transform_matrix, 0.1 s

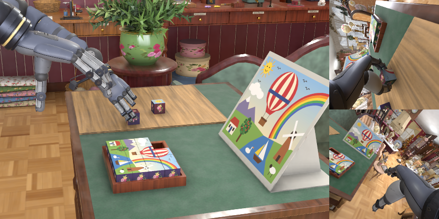R 444 -195 313, 20 6 -98, 93 32 21, 96, tips 15 -12 123, 21 106 124, 4 106 125, -13 107 122, -28 104 102. L 441 439 40, 56 22 -80, -36 93 0, 42, tips 15 -16 125, 24 -74 126, 7 -73 126, -10 -40 66, -22 -40 59. Camera 670 -951 578, -8 93 -35, 100 9 2
right matrix: -0.325 0.925 0.196 0.444 0.946 0.319 0.064 -0.195 -0.003 0.206 -0.978 0.313; gripper: 0.096; thumb: 0.015 -0.012 0.123; index: 0.021 0.106 0.124; middle: 0.004 0.106 0.125; ring: -0.013 0.107 0.122; little: -0.028 0.104 0.102
left matrix: -0.748 -0.357 0.560 0.441 -0.284 0.934 0.216 0.439 -0.600 0.003 -0.800 0.040; gripper: 0.042; thumb: 0.015 -0.016 0.125; index: 0.024 -0.074 0.126; middle: 0.007 -0.073 0.126; ring: -0.010 -0.040 0.066; little: -0.022 -0.040 0.059

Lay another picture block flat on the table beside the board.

left matrix: -0.748 -0.356 0.560 0.441 -0.283 0.934 0.216 0.439 -0.600 0.003 -0.800 0.040; gripper: 0.032; thumb: 0.015 -0.021 0.125; index: 0.024 -0.068 0.126; middle: 0.007 -0.067 0.126
